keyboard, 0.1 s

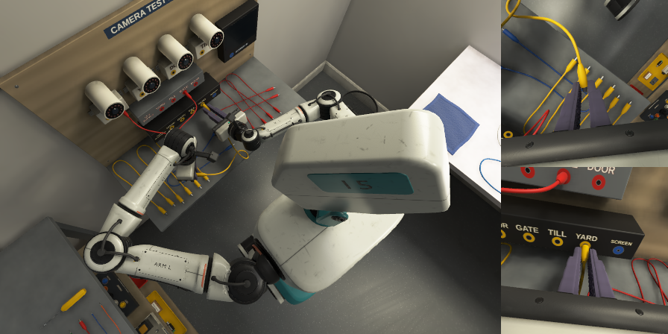R -131 953 591, -65 34 68, 72 -1 69, 13. L -159 905 301, 0 100 0, -1 0 -100, 12. Base. Camera 1038, 4 94 34, 100 -4 0

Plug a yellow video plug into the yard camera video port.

R> a2 r1 w2 x13 L> x12
